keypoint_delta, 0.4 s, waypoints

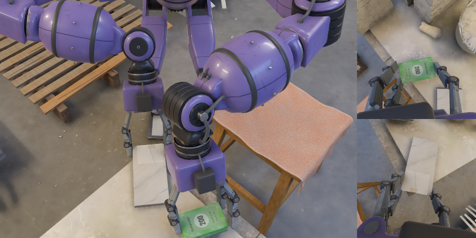R -70 702 456, 5 85 -53, -99 0 -11, 75. L 49 658 264, 13 91 -39, -95 0 -31, 91. Camera 705, 0 79 61, 100 0 0

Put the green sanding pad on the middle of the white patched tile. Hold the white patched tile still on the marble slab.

R500500500494500499506500501 L488467528474500541446499451
